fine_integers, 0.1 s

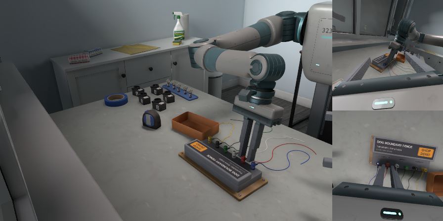R 653 -44 52, 17 -3 -99, -15 -99 0, 20. L 620 144 173, 33 -94 -7, -86 -33 38, 128. Camera 1253 281 515, -60 -67 -43, -73 68 -4
65263,-4433,5214,31073,-2284,2648,1984,62007,14379,17307,16189,-7254,11400,12800

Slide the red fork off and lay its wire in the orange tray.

64421,-4288,4579,30708,-2261,4932,1984,62023,14381,17295,16198,-7260,11409,12800
